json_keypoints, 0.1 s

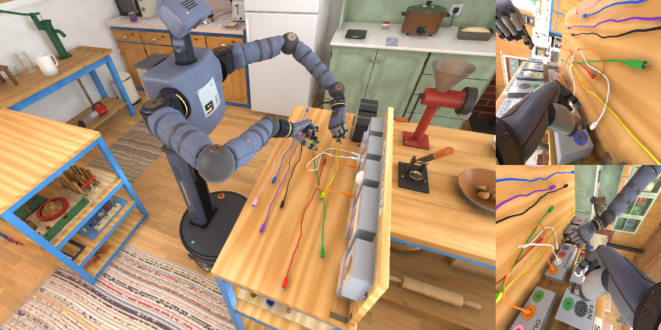R 543 22 1053, 82 0 -58, 0 100 0, 12, tips 15 27 124, 15 66 125, 6 43 74, -10 40 66, -21 39 59. L 630 238 936, 55 -16 -82, 24 97 -3, 13, tips 15 -28 124, 15 -66 125, 6 -44 74, -10 -40 66, -22 -39 60. Base. Camera 633 -747 1691, -32 64 -70, 92 39 -7
{"right": {"points": [445.2, 21.5, 1122.6, 543.2, 5.7, 1053.2, 543.2, 37.7, 1053.2], "thumb": [15.2, 27.4, 124.4], "index": [15.2, 65.6, 125.3], "middle": [6.2, 43.2, 73.9], "ring": [-9.6, 39.8, 66.0], "little": [-21.5, 39.3, 59.3]}, "left": {"points": [564.3, 256.9, 1034.6, 634.1, 253.8, 935.7, 626.4, 222.2, 936.6], "thumb": [15.2, -27.6, 124.0], "index": [15.3, -66.4, 125.3], "middle": [6.1, -43.9, 73.9], "ring": [-10.0, -39.8, 65.9], "little": [-21.5, -38.9, 59.8]}, "base": [0.0, 0.0, 0.000]}

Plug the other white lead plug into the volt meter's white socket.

{"right": {"points": [445.2, 21.6, 1122.8, 543.1, 5.9, 1053.4, 543.0, 38.2, 1053.4], "thumb": [15.1, 26.6, 123.7], "index": [15.1, 65.0, 125.1], "middle": [6.5, 43.4, 73.5], "ring": [-9.6, 39.7, 66.0], "little": [-20.7, 38.8, 59.5]}, "left": {"points": [588.5, 249.0, 1033.0, 658.2, 245.8, 934.0, 650.5, 214.3, 934.9], "thumb": [15.4, -27.2, 124.0], "index": [15.1, -66.5, 125.1], "middle": [6.0, -44.0, 73.5], "ring": [-10.0, -40.0, 65.6], "little": [-21.3, -38.8, 59.8]}, "base": [-0.1, 0.0, 0.000]}
